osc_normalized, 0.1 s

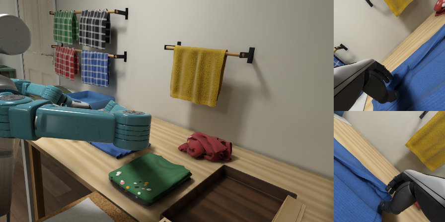R 597 -235 38, 23 -1 -97, 97 -2 23, 32, tips 15 23 124, 21 71 125, 4 71 125. L 569 98 45, 29 -1 -96, -96 2 -29, 34, tips 15 -22 124, 21 -72 126, 4 -72 125. Base. Camera -78 -877 462, 77 57 -28, 61 -79 8

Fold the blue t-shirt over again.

[-0.020, -0.001, 0.005, 0.001, 0.029, 0.000, 0.25, 0.000, -0.007, 0.000, 0.000, 0.000, 0.000, 0.000, 0.006, 0.000, -0.025, 0.000, 0.001, -0.001, 0.049, 0.000, 0.18, 0.000, 0.006, 0.000, 0.000, -0.007, 0.000, 0.000, -0.007, 0.000, 0.000, 0.000, 0.000]
